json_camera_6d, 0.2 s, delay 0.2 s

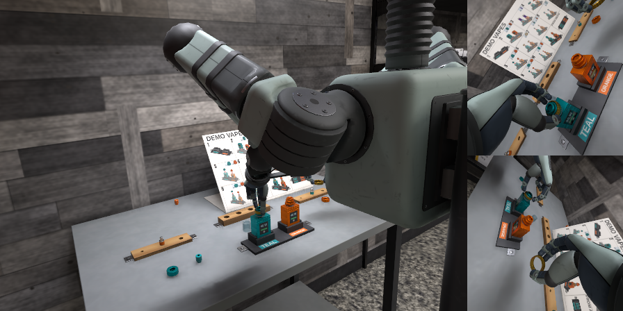R 267 78 943, 6 97 24, -99 3 14, 26, tips 12 18 104, 20 57 105, 5 57 105, -8 35 50. L 75 145 833, 9 96 27, 19 24 -95, 31, tips 13 -16 104, 20 -60 106, 6 -61 105, -9 -35 50. Base. Camera 451, -7 -97 -24
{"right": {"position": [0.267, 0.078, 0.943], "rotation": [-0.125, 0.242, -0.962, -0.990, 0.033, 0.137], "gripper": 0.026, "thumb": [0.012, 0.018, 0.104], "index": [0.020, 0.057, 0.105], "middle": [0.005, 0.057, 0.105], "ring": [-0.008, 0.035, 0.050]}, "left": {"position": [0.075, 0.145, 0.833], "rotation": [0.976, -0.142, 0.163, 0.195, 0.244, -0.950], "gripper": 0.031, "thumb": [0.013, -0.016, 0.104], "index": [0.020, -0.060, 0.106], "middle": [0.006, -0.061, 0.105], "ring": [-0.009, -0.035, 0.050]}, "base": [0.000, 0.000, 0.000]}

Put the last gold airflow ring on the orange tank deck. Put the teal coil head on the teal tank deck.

{"right": {"position": [0.189, 0.088, 0.893], "rotation": [-0.530, 0.230, -0.816, -0.846, -0.074, 0.529], "gripper": 0.011, "thumb": [0.013, 0.023, 0.103], "index": [0.020, 0.055, 0.104], "middle": [0.005, 0.055, 0.104], "ring": [-0.008, 0.035, 0.050]}, "left": {"position": [0.034, 0.119, 0.806], "rotation": [0.995, -0.084, -0.046, -0.023, 0.260, -0.965], "gripper": 0.042, "thumb": [0.013, -0.012, 0.104], "index": [0.020, -0.066, 0.106], "middle": [0.006, -0.065, 0.105], "ring": [-0.009, -0.034, 0.055]}, "base": [0.000, 0.000, 0.000]}
